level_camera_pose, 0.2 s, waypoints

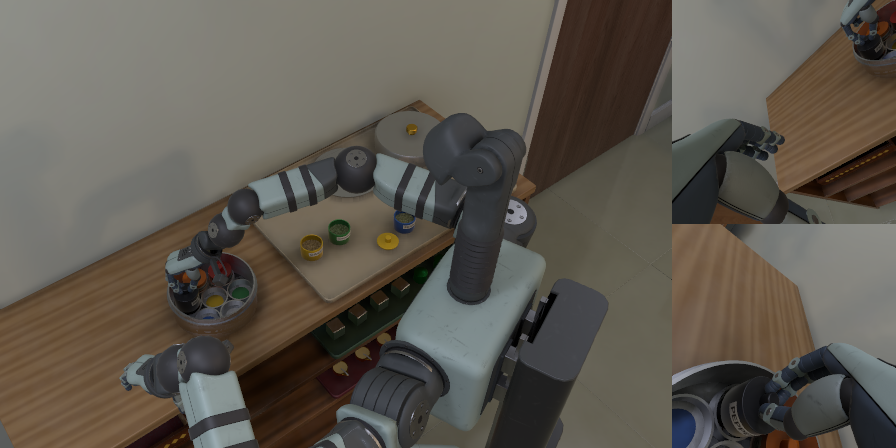R -317 1229 955, -5 100 0, -100 -5 5, 7, tips 13 28 104, 20 48 105, 6 47 106, -9 36 47. L -285 1069 616, 0 100 -1, 82 -1 -58, 81, tips 13 10 103, 18 -89 104, 3 -89 105, -11 -90 102. Base. Camera 1310, 0 73 68, 100 0 0
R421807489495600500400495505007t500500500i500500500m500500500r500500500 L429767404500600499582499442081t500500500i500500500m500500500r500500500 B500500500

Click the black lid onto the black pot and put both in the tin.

R421811489495600500400495505000t500510497i499495498m499495497
